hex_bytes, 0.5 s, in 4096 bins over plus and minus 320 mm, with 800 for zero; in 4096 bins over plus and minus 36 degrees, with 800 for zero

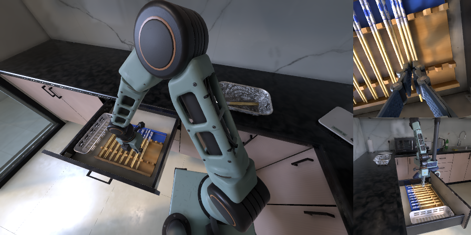R -211 647 234, 0 100 -1, 96 0 -29, 5. Base. Camera 1350, 0 81 58, 100 0 0

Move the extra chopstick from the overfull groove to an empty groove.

82A90C8C68097DF7FFFFF800800800
